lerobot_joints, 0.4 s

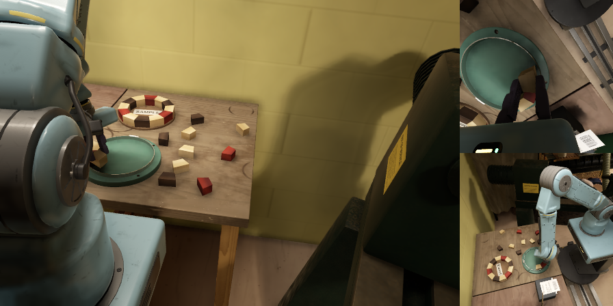R joints -7 49 21 125 -61 37 3, 405 120 62, -13 -23 -96, -87 50 0, 24. Torso joints 480. Camera -157 -213 513, 81 4 -58, 11 -99 8
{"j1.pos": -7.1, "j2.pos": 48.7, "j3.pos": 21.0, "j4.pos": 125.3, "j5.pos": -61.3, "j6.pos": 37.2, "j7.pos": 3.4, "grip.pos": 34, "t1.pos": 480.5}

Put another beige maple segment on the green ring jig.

{"j1.pos": -8.8, "j2.pos": 51.0, "j3.pos": 19.6, "j4.pos": 124.2, "j5.pos": -62.3, "j6.pos": 35.5, "j7.pos": 5.8, "grip.pos": 1, "t1.pos": 480.5}
